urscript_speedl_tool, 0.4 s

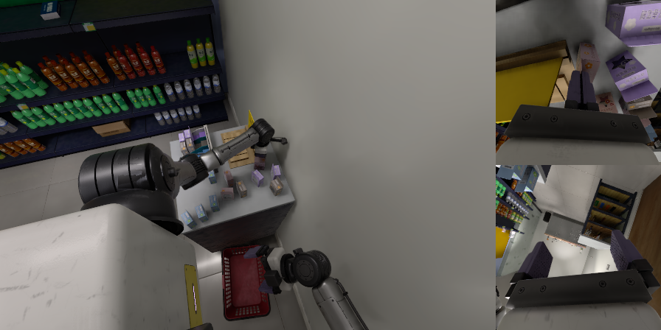R 29 653 16, -74 68 -1, 41 44 -80, 94. L 61 786 511, 0 100 0, -13 0 -99, 1. Base. Head 74 60. Camera 894, 0 87 50, 100 0 0

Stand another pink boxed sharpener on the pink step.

speedl(in_tool([0.000, 0.000, 0.000, 0.00, 0.00, 0.00]), a=5) # right
rq_move(0) # right
speedl(in_tool([-0.019, 0.004, -0.066, 0.00, 0.00, 0.05]), a=5) # left
rq_move(245) # left
set_base([0.000, 0.000, 0.000])
set_head([0.00, 0.00])
